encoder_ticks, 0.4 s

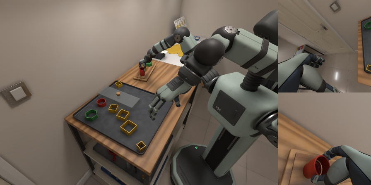R joints 155 30 -60 97 1 -9 18, 302 -692 935, 3 1 -100, 19 -98 0, 46, tips 12 10 105, 20 69 106, 5 69 105, -8 36 47. L joints 156 -1 55 61 73 -42 -30, 519 40 1224, 0 0 -100, -100 0 0, 81, tips 13 10 103, 18 -89 104, 3 -89 105, -11 -90 102. Torso joints 651. Base. Camera 706 310 1547, -27 -73 -63, -94 35 0
3807,2387,1367,3155,2057,1943,2252,46,12,10,105,20,69,106,5,69,105,-8,36,47,3820,2031,2671,2746,2874,1570,1709,81,13,10,103,18,-89,104,3,-89,105,-11,-90,102,651,0,0,2048

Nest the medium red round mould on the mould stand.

3798,2398,1374,3157,2058,1959,2254,32,13,21,103,20,63,105,5,62,104,-8,36,47,3820,2032,2671,2746,2874,1570,1709,81,13,10,103,18,-89,104,3,-89,105,-11,-90,102,651,0,0,2048
